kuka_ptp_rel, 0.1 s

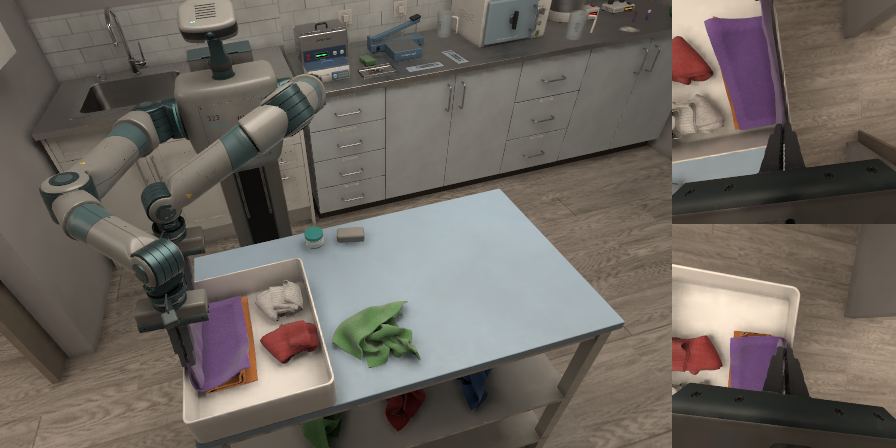R joints 97 22 -97 64 -91 87 -138, 788 -200 970, 12 -9 -99, -1 -100 9, 5. L joints 113 -11 -115 75 122 -65 74, 576 -200 970, 0 -8 -100, 0 -100 8, 4. Torso joints 665. Base. Camera 1363 34 1761, -74 15 -66, 26 96 -7

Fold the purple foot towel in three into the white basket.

R: PTP_REL {A1 0.27, A2 -1.44, A3 -1.04, A4 -0.22, A5 -1.02, A6 0.94, A7 1.41}
R: GRIP(6.2)
L: PTP_REL {A1 -0.28, A2 1.87, A3 0.21, A4 2.19, A5 -0.74, A6 2.19, A7 0.31}
L: GRIP(0.0)
